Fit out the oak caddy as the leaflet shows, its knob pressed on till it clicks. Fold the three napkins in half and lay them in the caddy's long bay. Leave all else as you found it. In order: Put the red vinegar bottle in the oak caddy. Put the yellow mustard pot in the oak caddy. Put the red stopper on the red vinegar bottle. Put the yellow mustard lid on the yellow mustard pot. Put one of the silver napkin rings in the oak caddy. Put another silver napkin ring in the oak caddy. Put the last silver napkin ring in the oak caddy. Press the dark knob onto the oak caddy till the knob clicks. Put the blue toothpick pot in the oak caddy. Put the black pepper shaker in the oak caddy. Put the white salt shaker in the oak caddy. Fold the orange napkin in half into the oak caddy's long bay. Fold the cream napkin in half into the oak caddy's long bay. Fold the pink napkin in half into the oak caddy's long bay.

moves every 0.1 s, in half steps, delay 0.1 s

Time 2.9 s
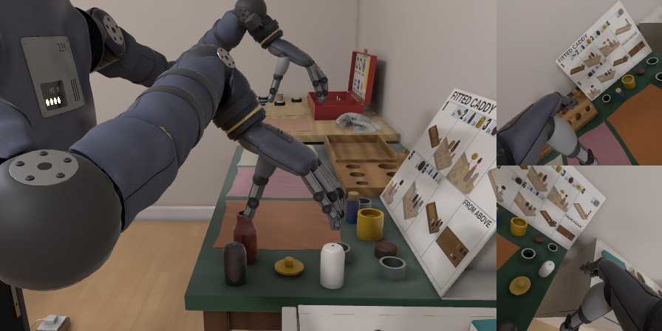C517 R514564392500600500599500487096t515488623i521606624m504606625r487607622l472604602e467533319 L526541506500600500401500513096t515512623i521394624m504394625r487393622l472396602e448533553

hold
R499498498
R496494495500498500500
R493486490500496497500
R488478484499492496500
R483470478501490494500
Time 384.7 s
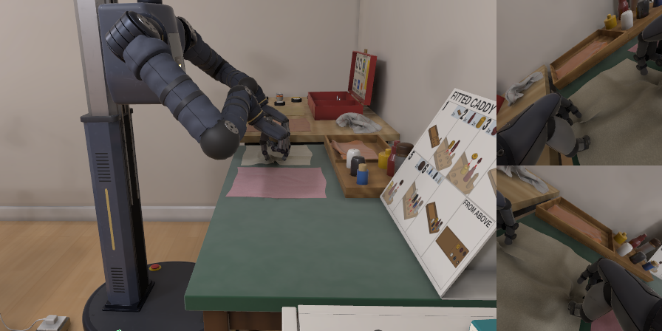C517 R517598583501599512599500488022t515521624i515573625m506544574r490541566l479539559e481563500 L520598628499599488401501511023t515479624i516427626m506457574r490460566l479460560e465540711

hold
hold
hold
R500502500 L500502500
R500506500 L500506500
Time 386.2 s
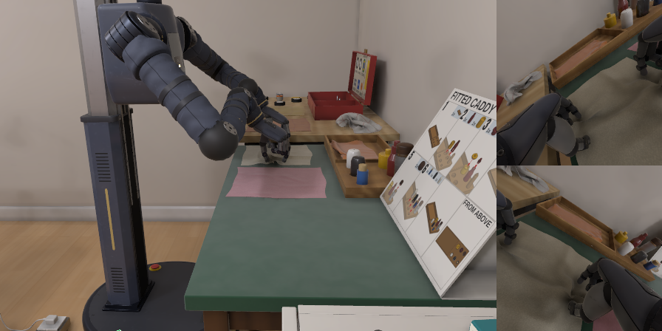C517 R517599583501599512599500488022t514521624i515573625m506544574r490541566l479539559e481564500 L520599627499599488401500511021t514479625i515429625m506457574r490460566l479460560e465540711

Lt501493499i500504500m500500497r500500497
Rt501500501i500499501 Lt501496500i500499501m500500497r500500497l501500498
L503504500t501497500m500500497l500500498
Ri501499500 Lr500499498l500499498
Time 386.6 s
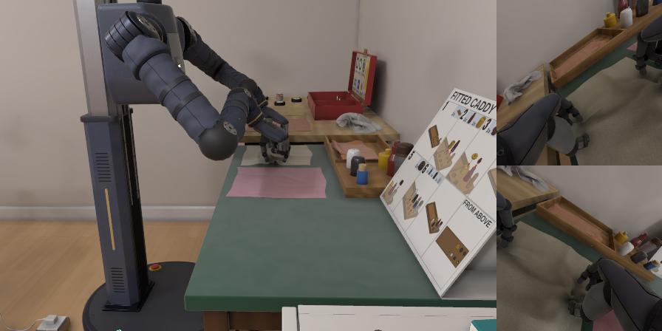C517 R517599583502599512599500488022t514521624i515573625m506544574r490541566l479539559e481564500 L520599627499599488401500511014t514475624i516436625m506457570r490460562l479460556e465540711

Rt501508500i501491500 Lt501491499i500505499m500499500r500499500l500499500
Rt501509500 L498504501t502481495i502515495m500499500r499499499
Rt501513497i501486497m500500499r500500499l500500499 L496504501t503471491i503523491m500499498r499499498l500500499
Rt502523493i503474492m500500497r500500497l500500497 L496504501t502476491i503520492m500500497l500500498
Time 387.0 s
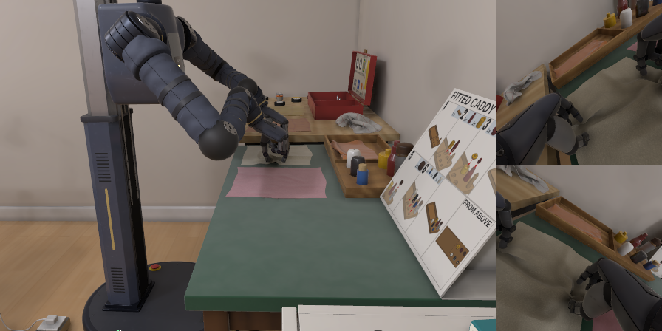C517 R517599583502599512599500488016t515526625i515570627m506544574r490541566l479539559e481564500 L520599628499599488401500511006t515469623i516441623m506456568r490459561l479459555e465540711

Rt502528489i505467487l501500497 L493502500m500500497r500499497
Rt502521492i504478491m500500497r500500497 L491502502t502483493i503515494m500500497l500499498
R500502500m500500497r500500497l501501498 L493504500t502482493i503516493r500499498l500499498
R500504500t502518493i504482492m500500497l501501498 L493506500m500499498r500499498l500499498
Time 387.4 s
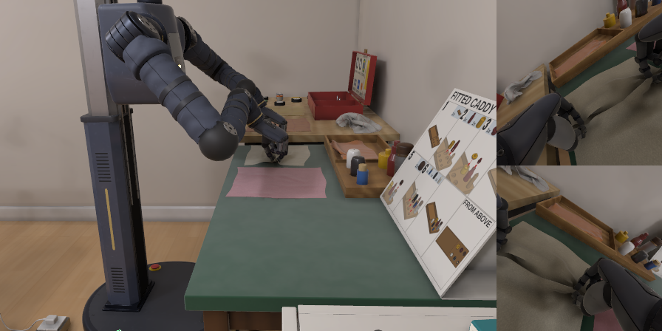C517 R517600583501599512599500488000t516539622i517554623m506544571r490540563l479539557e480564500 L519600628500599488401501511000t516460621i518447622m506456565r490458558l478459553e464540711

R500506500t502519492i504481491m500500497r500500497l500500498 L491506502t500481492i500518491
Ri504480491m500500497l500500498 L492506503
Rm500500497r500501497l500500498 L494506502t501485494i502517493
Rt502518493i504481492m500500497l500501498 L497508502t500488496i500515494
